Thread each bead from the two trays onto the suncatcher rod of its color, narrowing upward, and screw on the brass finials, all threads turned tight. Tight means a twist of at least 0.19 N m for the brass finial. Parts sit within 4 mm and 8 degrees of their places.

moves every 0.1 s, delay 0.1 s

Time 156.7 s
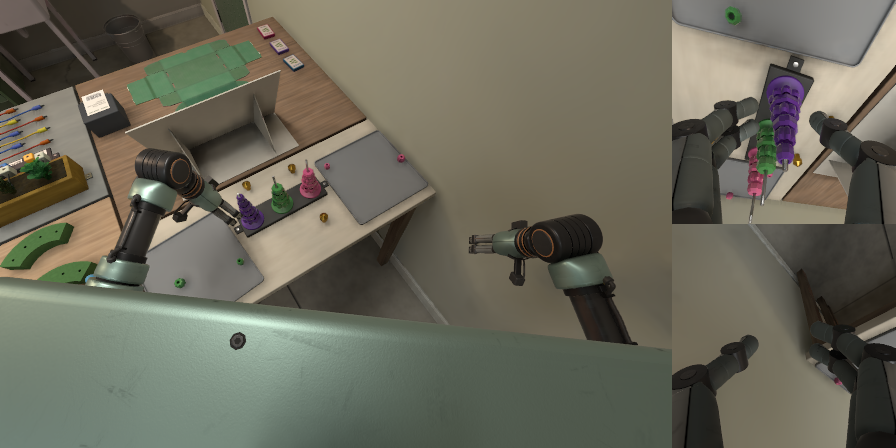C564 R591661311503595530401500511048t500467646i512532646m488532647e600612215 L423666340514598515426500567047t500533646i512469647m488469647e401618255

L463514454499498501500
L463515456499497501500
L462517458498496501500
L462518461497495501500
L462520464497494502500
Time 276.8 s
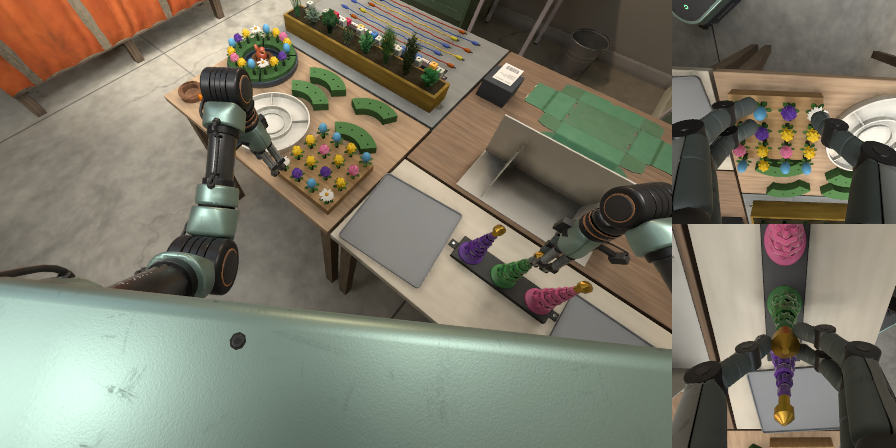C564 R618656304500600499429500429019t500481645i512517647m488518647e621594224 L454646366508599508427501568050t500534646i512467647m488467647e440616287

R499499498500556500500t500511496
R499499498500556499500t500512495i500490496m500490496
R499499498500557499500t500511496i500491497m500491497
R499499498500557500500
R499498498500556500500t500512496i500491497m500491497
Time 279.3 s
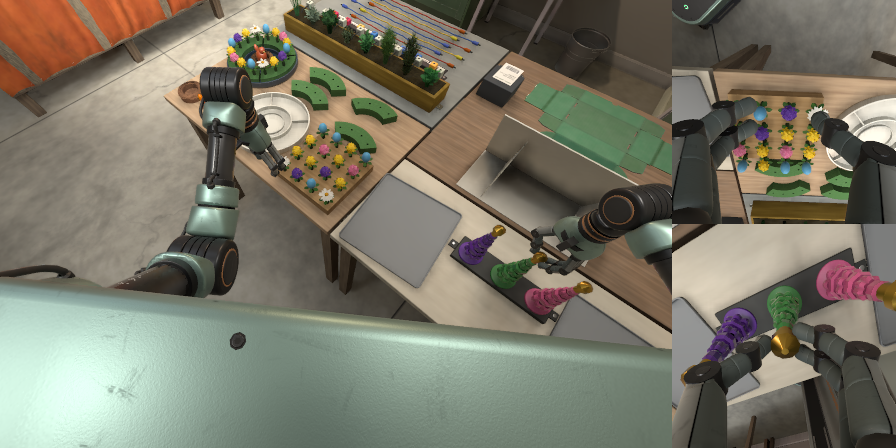C564 R617656304500600500539500408018t500481645i512516646m488517646e621594224 L454646366508599508427501568050t500534646i512467647m488467647e440616287

hold
R499498498500498500500t500513495i500490496m500491497
R499498499500496500500t500505498i500496499m500496499
R499499499500492500500t500499500i500501500m500501500
R499498498500485500500t500498500i500502500m500502500
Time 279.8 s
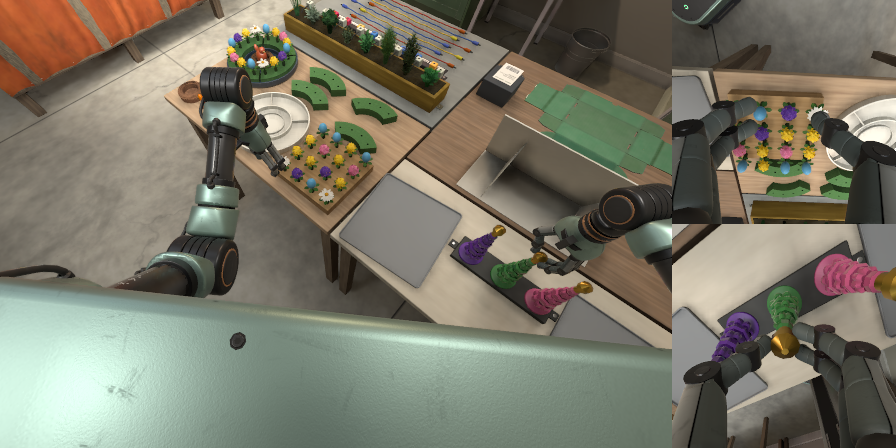C564 R617656304500600500536500407019t500481645i512516646m488517646e621594224 L454646366508599508427501568050t500534646i512467647m488467647e440616287

R499499498500468500500t500497500i500503500m500503500
R498499499500452500500
R498499499500444500500
R499498498500443500500i500502500m500501500
R499498498500441500500i500502500m500501500
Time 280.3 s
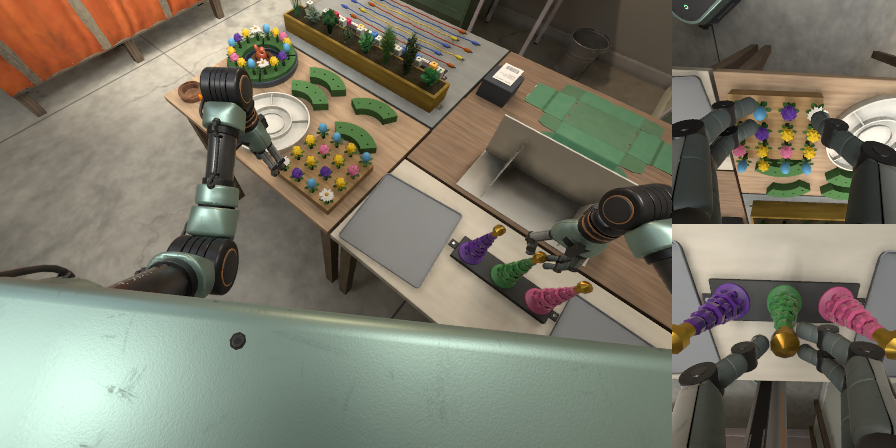C564 R617656304500600500585500447026t500477645i512519646m488520646e621594224 L454646366508599508427501568050t500534646i512467647m488467647e440616287

R499499498501443500500i500502500m500501500
R499499498500442500500m500501500
R499499498500443500500
R499499499500442500500
R500499498500443500500
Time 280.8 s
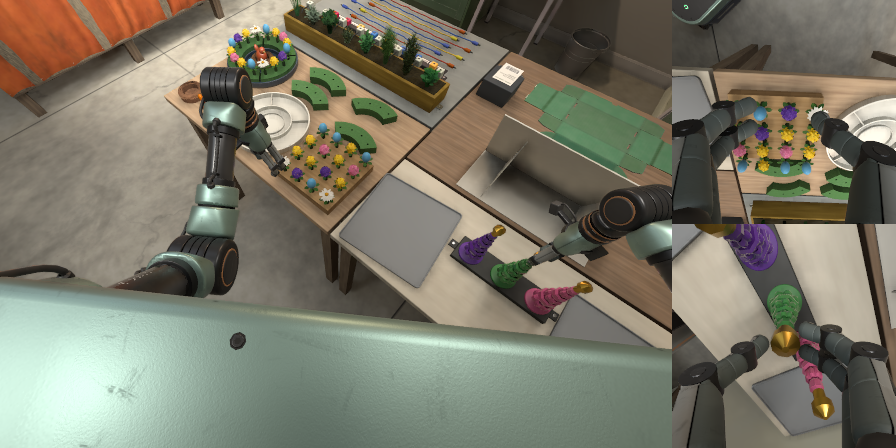C564 R617656303500600500587500550027t500477645i512521647m488521647e622593223 L454646366508599508427501568050t500534646i512467647m488467647e440616287

R500498498500442500500
R500498498500443500500
R500499499500442500500
R500499499500442500500
R500499499500442500500
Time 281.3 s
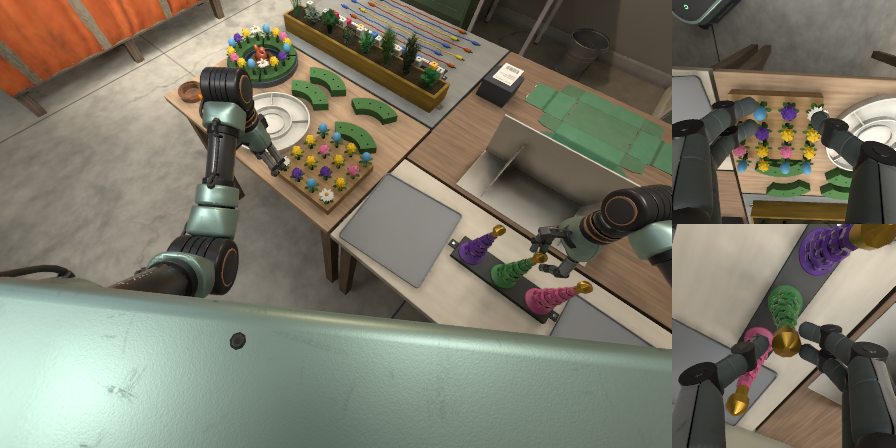C564 R617656303499600500499500600027t500477645i512522647m488522647e622592223 L454646366508599508427501568050t500534646i512467647m488467647e440616287

R500498499500443500500
R499498500500443500500
R499499500500443500500
R499499500500443500500
R499499499500442500500
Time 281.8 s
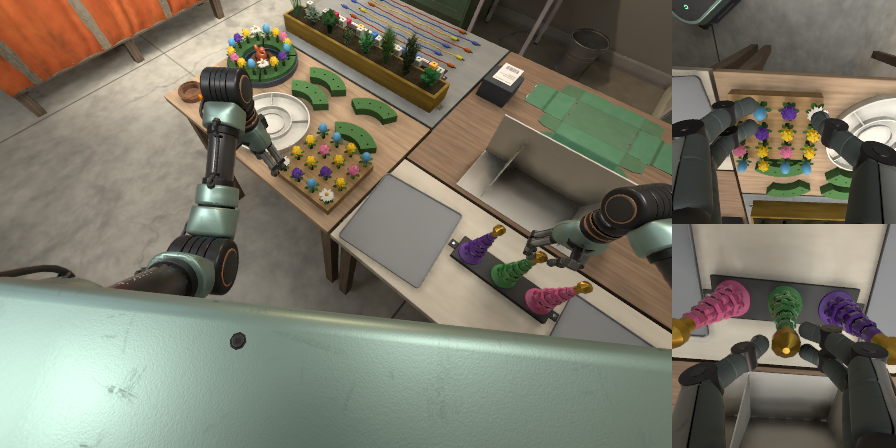C564 R618656303500600499412500548027t500477645i512522647m488522647e621593224 L454646366508599508427501568050t500534646i512467647m488467647e440616287

R499498499501442500500
R499498499501442500500
R499499500500443500500
R499499500500443500500
R498499499500444500500
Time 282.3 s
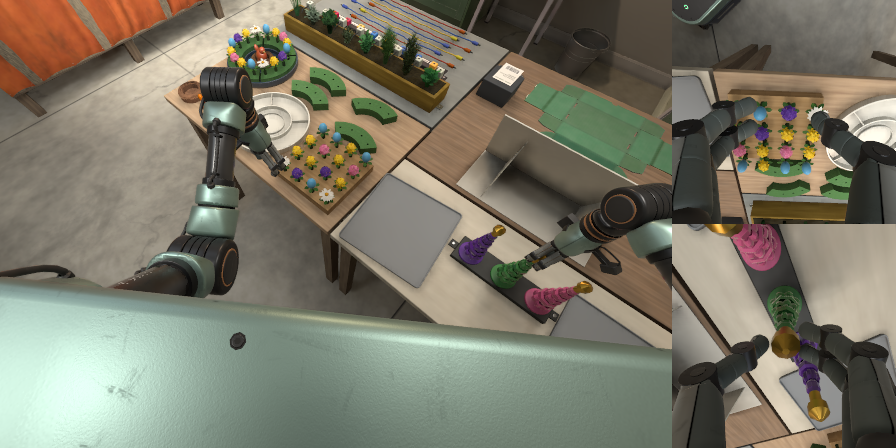C564 R618656304500600500416500446027t500477645i512522647m488522647e621594224 L454646366508599508427501568050t500534646i512467647m488467647e440616287

R498499499500453499500
R499499499500464499500
R499498499500480500500
hold
R499499499501499500500
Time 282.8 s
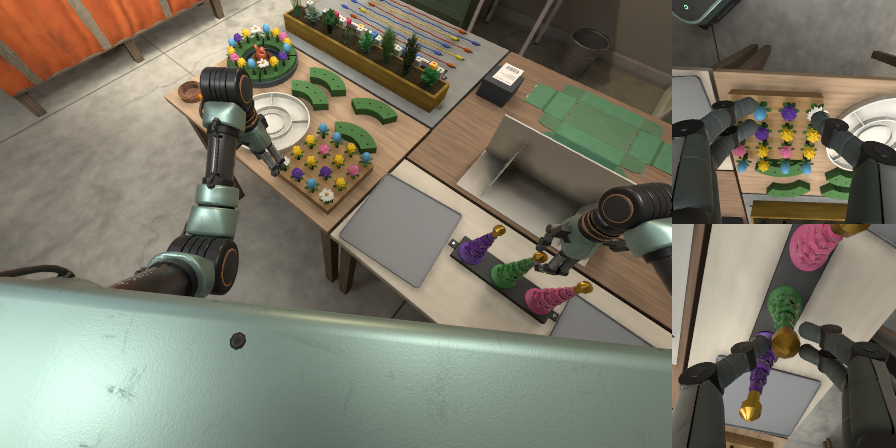C564 R618656304501600500475500403027t500477645i512522647m488522647e621594224 L454646366508599508427501568050t500534646i512467647m488467647e440616287

hold
R500499498500500500500
hold
R499498499t500502500i500498500m500498500
R499498499500501500500t500504500i500495500m500495500
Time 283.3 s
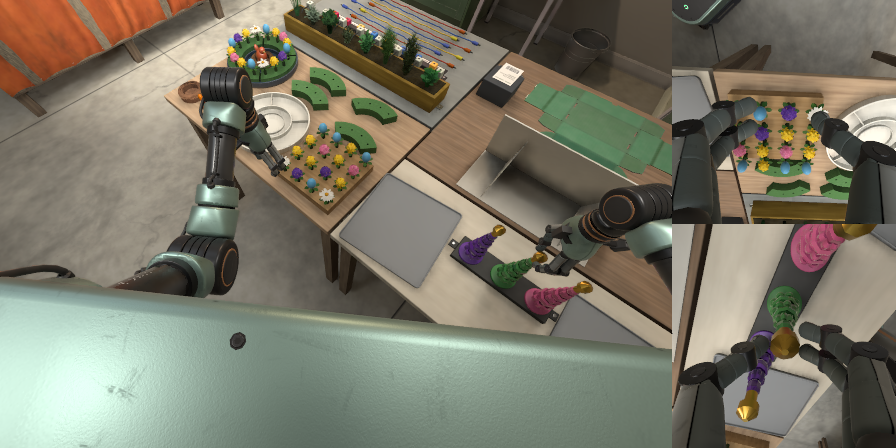C564 R618656304500600500476500403027t500477645i512522647m488522647e621594224 L454646366508599508427501568050t500534646i512467647m488467647e440616287

R499498499500503500500t500504500
R499499499500505500500t500504500i500495500m500495500
R499499499500506500500t500499500i500495500m500500499
R499499499500510500500t500506498i500495498m500495498
R499499499500517500500t500514495i500490496m500489496
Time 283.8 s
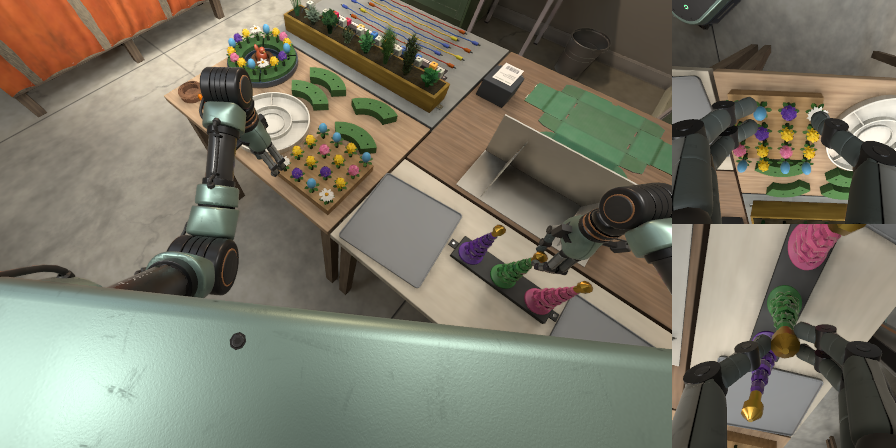C564 R618656304500600500470500405021t500480646i512517647m488518647e621594224 L454646366508599508427501568050t500534646i512467647m488467647e440616287

R500499499500531500500t500516494i500490496m500488496
R500499499500546499500i500490496m500488496
R499499498500555499500i500489496
R499498498500557500500t500516493i500487495m500486495
R500499498500555500500t500517493
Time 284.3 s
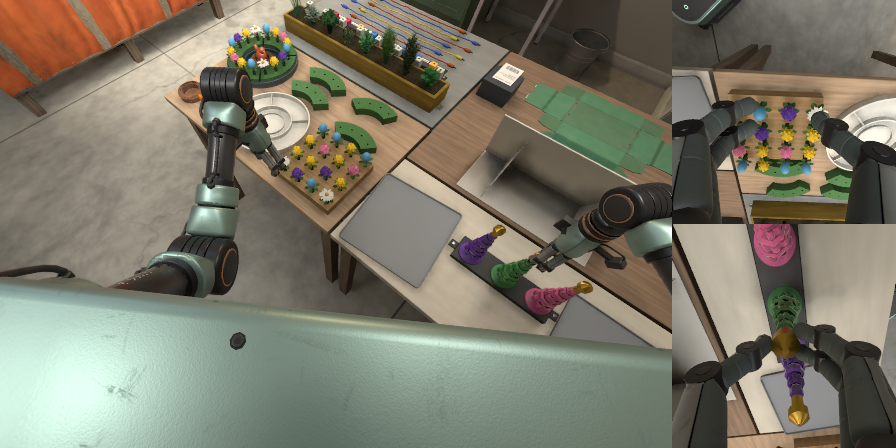C564 R618656304501600499418500443018t500482645i512516646m488517646e621594224 L454646366508599508427501568050t500534646i512467647m488467647e440616287

R500499498500556500500
R499498498500557499500t500518492i500485494m500485495
R499499498500557499500t500520491m500484494
R499499499500557500500i500484494
R499498499501557500500
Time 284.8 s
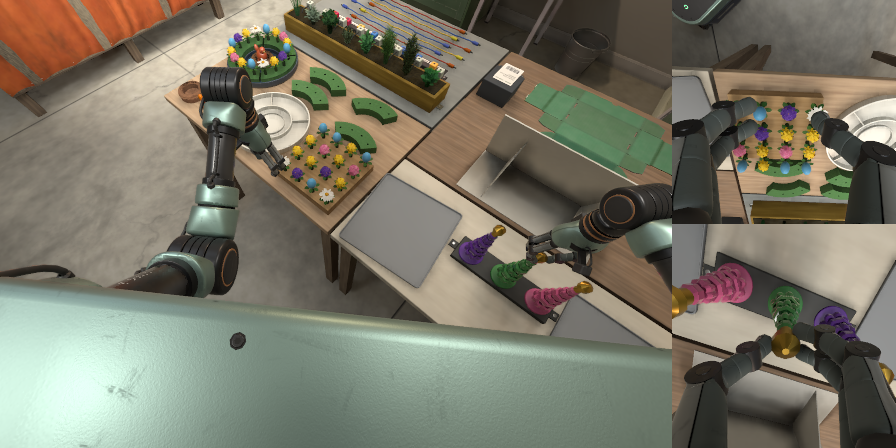C564 R618656303500600499409500541018t500482645i512516646m488517646e621594224 L454646366508599508427501568050t500534646i512467647m488467647e440616287

R499498499500556500500
R499499499500556500500
R499499499500557500500
R500498499500556499500
R500499499500556500500
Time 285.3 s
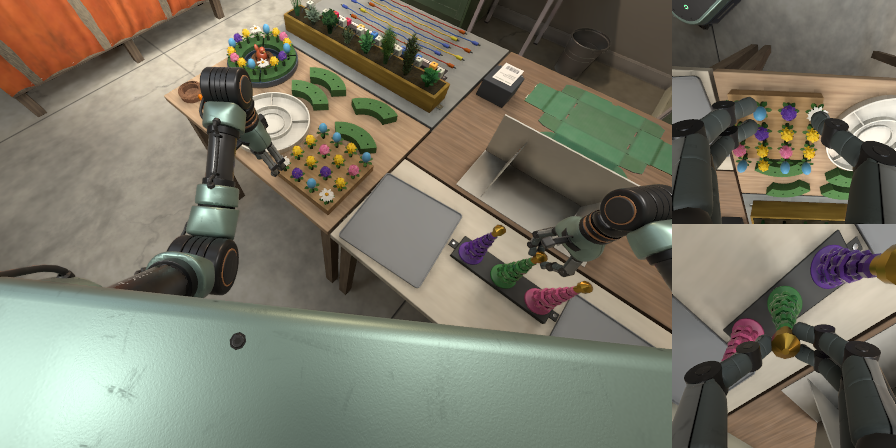C564 R617656303499600500490500599018t500482645i512516646m488517646e622593224 L454646366508599508427501568050t500534646i512467647m488467647e440616287

R500499499500557500500
R500499499500556500500
R500499499500556500500
R500499499500556500500
R500499499500556500500
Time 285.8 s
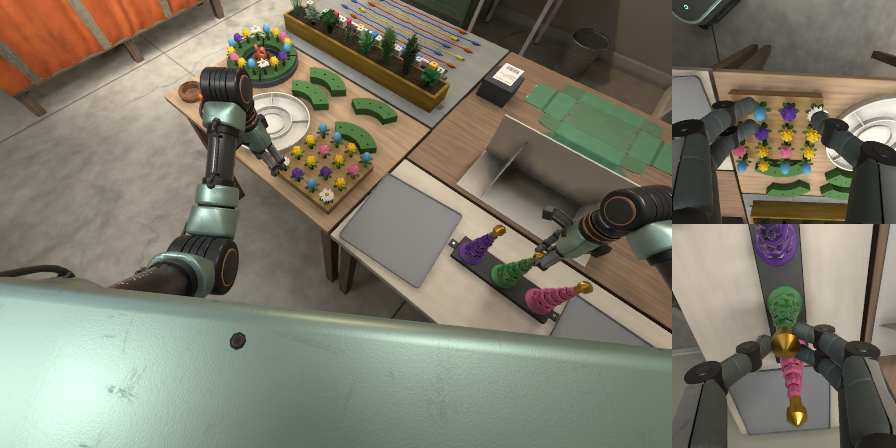C564 R617656303499600501581500559018t500482645i512516646m488517646e622593223 L454646366508599508427501568050t500534646i512467647m488467647e441616287

R500499499500556500500
R500499499499556500500
R500499499499551500500
R500499499500545500500
R500499498500541500500
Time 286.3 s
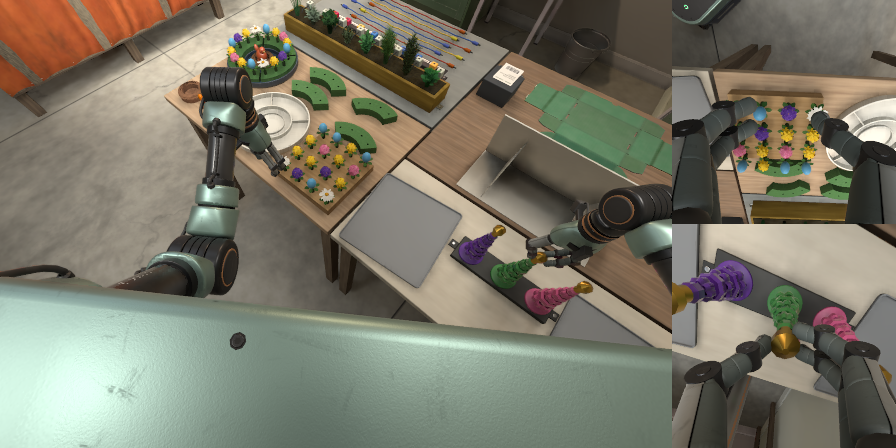C564 R617656304500600500593500464017t500482645i512516646m488517646e621594224 L454646366508599508427501568050t500534646i512467647m488467647e440616287

R500499498500540500500
R499499499500541500500
R499498499500540500500
R499498498500527500500
hold
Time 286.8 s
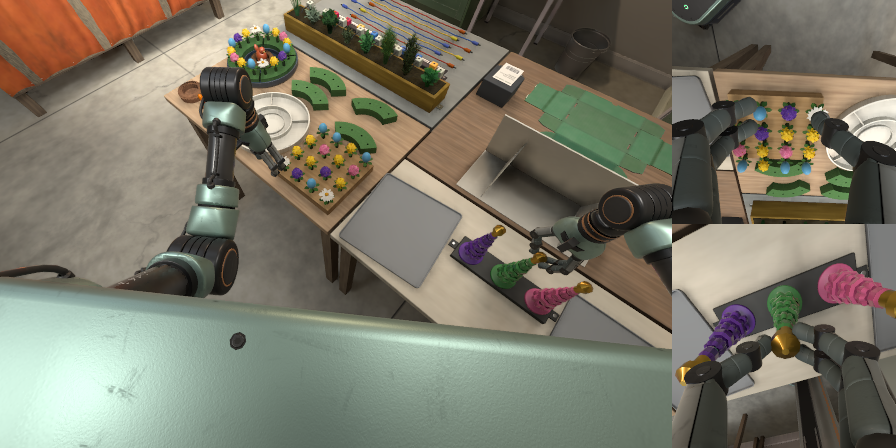C564 R617656304500600500544500410017t500482645i512516646m488517646e621594224 L454646366508599508427501568050t500534646i512467647m488467647e440616287

hold
hold
R499499498500498500500t500513495i500491496m500491497
R499499498500496500500t500502500i500498500m500498500
R499498498500492500500t500499500i500501500m500501500
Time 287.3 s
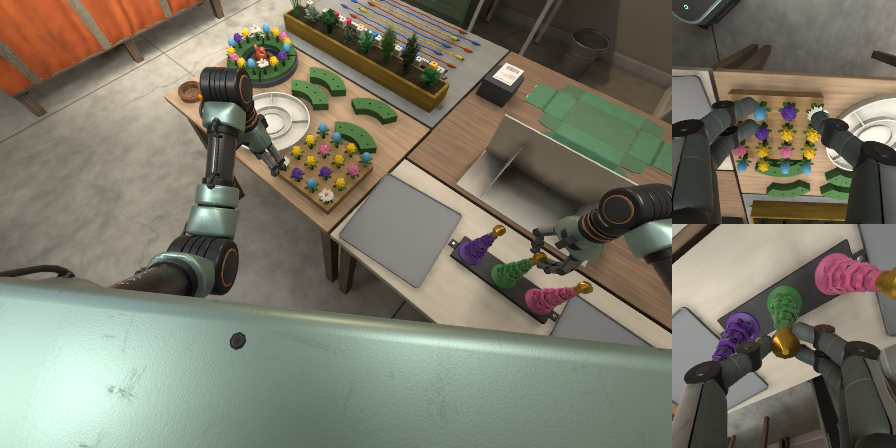C564 R617656304500600500535500406018t500482645i512516646m488517646e621594224 L454646366508599508427501568050t500534646i512467647m488467647e440616287

R499499499501486500500t500498500i500502500m500503500
R499499499501469500500t500498500i500503500m500503500
R498499498500452500500
R498499498500445500500t500499500
R499498499500443500500t500499499
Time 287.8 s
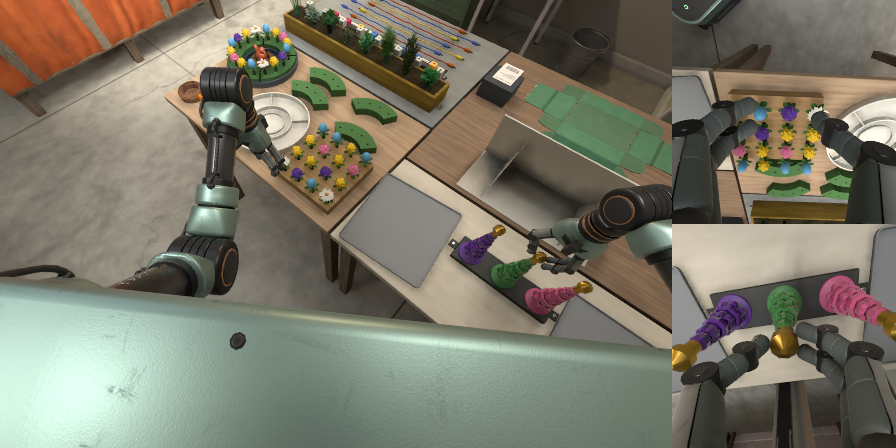C564 R617656303500600500573500432025t500478646i512519647m488520646e621594224 L454646366508599508427501568050t500534646i512467647m488467647e440616287

R499498499500442500500t500500499i500501500
R499499498501443500500i500502500m500501500
R499499498501442500500
R500498498500443500500t500499501m500501500
R500499498500443500500i500501500m500501500
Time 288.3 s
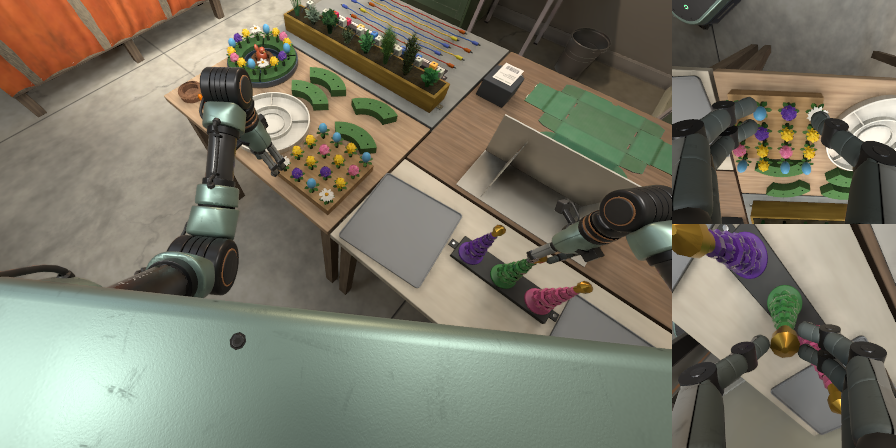C564 R617656303499600501595500530026t500478645i512521647m488521647e622593223 L454646366508599508427501568050t500534646i512467647m488467647e440616287

R500499498500443500500
R499499499500450500500
R499498499500462500500
R499499499500476500500
R499499499500489500500
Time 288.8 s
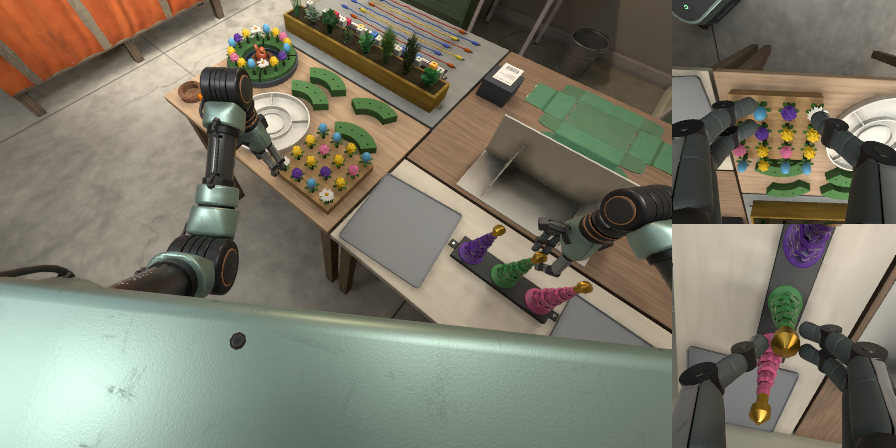C564 R617656303499600500533501594028t500477646i512522647m488522647e622593224 L454646366508599508427501568050t500534646i512467647m488467647e440616287

hold
hold
R500498499501502499500t500505500i500495500m500496500
R500498499501504499500t500506500m500495500
R499499498500505500500t500506500i500495500m500495500
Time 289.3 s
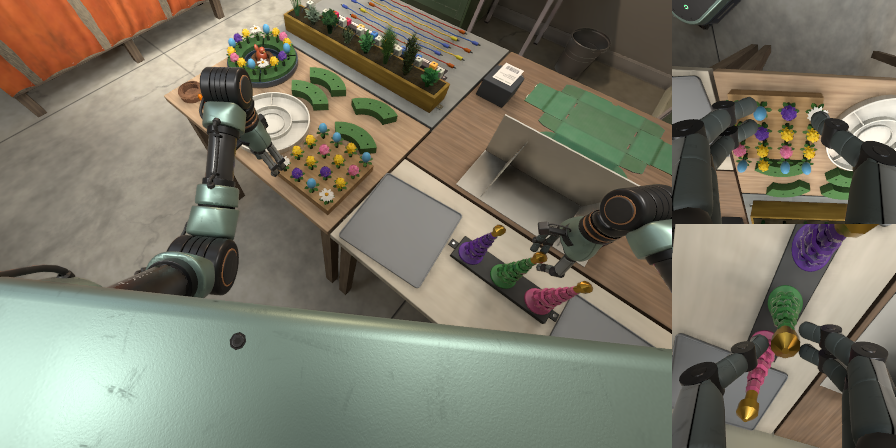C564 R617656303499600500524500597026t500478646i512521647m488521647e622593224 L454646366508599508427501568050t500534646i512467647m488467647e440616287

R499499498500506500500t500500499i500499500m500495500
R499499499500511500500t500502499i500498499m500499500
R499499499500518500500t500510496i500492497m500493497
R498499499500528500500t500519493i500486495m500488495
R498499499500536500500t500523490i500483494m500484494
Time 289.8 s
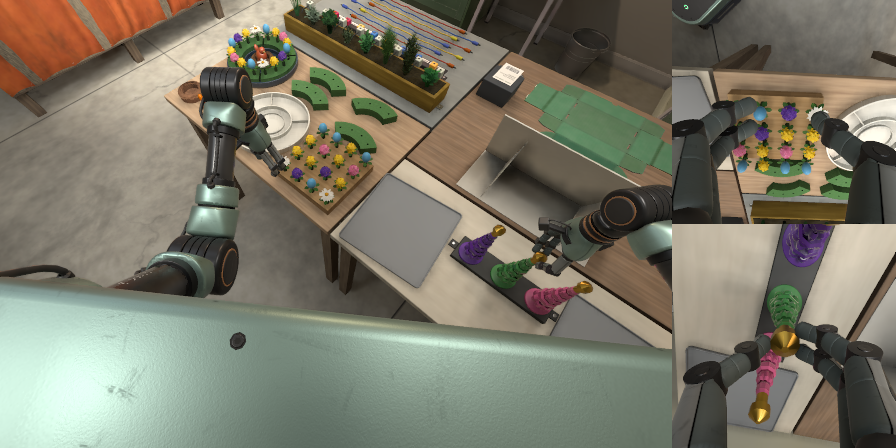C564 R617656303499600500542500591020t500480646i512518647m488517647e622593223 L454646366508599508427501568050t500534646i512467647m488467647e440616287

R498498499500539500500m500485494
R499498500500540500500i500483493
R499498500500539500500t500519492i500485494m500487495
R499498500500539500500t500515494i500488496m500490497
R499498500500539500500t500517493i500486495m500489496
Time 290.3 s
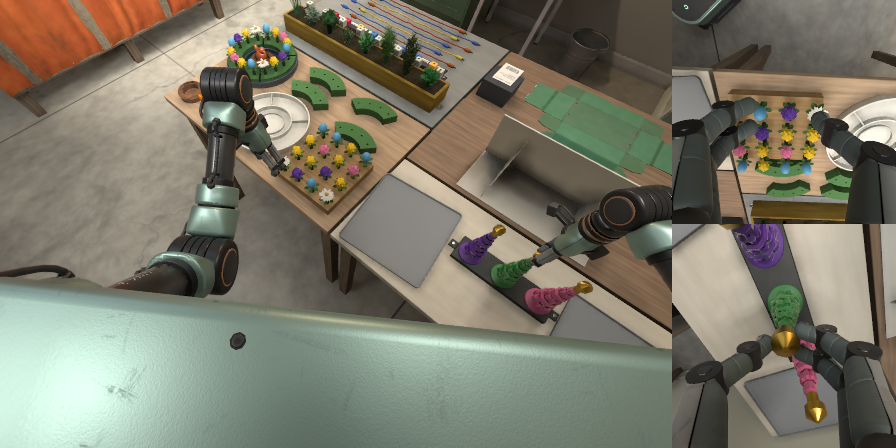C564 R617657303499600500591501542018t500482645i512517646m488516646e621593224 L454646366508599508427501568050t500534646i512467647m488467647e440616287

R499498500500539499500t500519492i500485495m500487495
R500498500500539499500t500521490i500483493m500485494
R500498500501540500500
R500498500501540500500
R500498500500540500500
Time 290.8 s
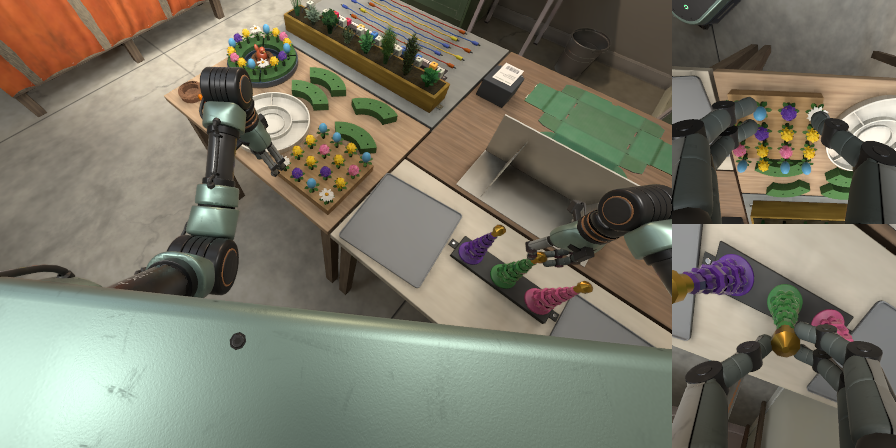C564 R617657303500600500596500472018t500482645i512517646m488516646e621594224 L454646366508599508427501568050t500534646i512467647m488467647e440616287

R501498500500539500500
R501498500500540500500
R501498499500540499500
R501498499500537499500
R501498499500524500500
